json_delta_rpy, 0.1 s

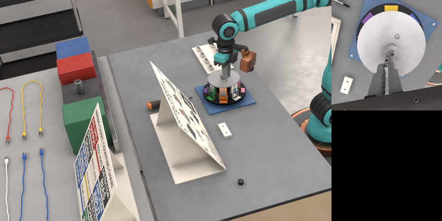R 551 153 989, 0 0 -100, -60 -80 0, 8. Camera 632 1678 2041, 10 -78 -62, -99 -3 -12

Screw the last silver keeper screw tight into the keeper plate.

{"arm": {"position": {"x": 0.0, "y": 0.1, "z": -1.7}, "grip": 0.00}}
